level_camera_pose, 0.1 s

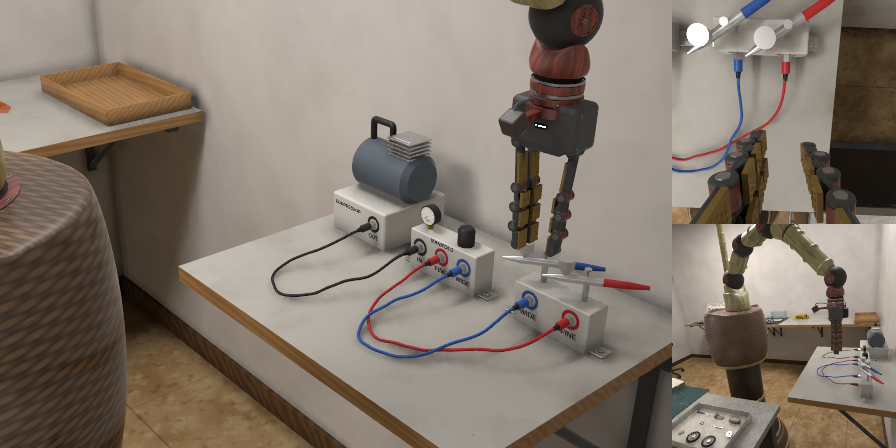R 259 477 1004, -1 100 0, 70 0 -71, 30. Base. Camera 686, 0 42 91, 100 0 0
R565619501499600500570500429030 B500500500

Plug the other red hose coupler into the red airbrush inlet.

done
